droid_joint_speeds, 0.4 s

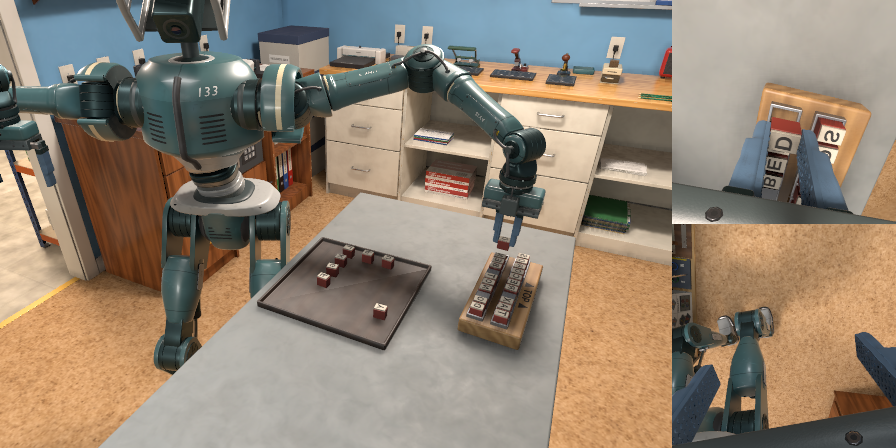R joints 110 85 -84 138 -69 106 -124, 271 -310 1076, 0 0 -100, 0 -100 0, 110. L joints 35 110 -64 74 -67 71 121, 224 707 950, -2 0 -100, 40 92 -1, 23. Torso joints 402. Base. Camera 1124 431 1488, -86 -8 -50, -9 100 -1

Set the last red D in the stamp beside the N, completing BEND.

[0.00, 0.00, 0.00, 0.00, 0.00, 0.00, 0.00, 0.00, -0.01, -0.02, -0.03, 0.00, 0.00, -0.04, 0.01, 0.86, 0.000, 0.000, 0.000, 0.000]
